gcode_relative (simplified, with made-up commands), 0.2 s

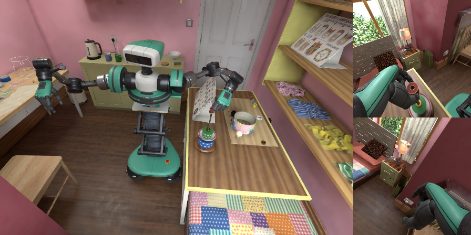R 416 -411 1156, 0 17 -99, 100 10 1, 39, tips 15 10 125, 15 83 126, 6 44 74, -10 40 66, -21 39 59. L 284 431 1108, -9 -42 -91, -98 20 0, 16, tips 15 -25 124, 15 -67 125, 6 -45 63, -10 -42 56, -22 -42 51. Base. Camera 1093 253 1705, -77 -3 -64, -7 100 3

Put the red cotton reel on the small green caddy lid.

T1 G91 G1 X0.0 Y0.0 Z0.0 A0.0 B0.0 C0.0 S38.8
T2 G91 G1 X0.1 Y-0.1 Z-5.2 A0.0 B0.0 C0.0 S1.1
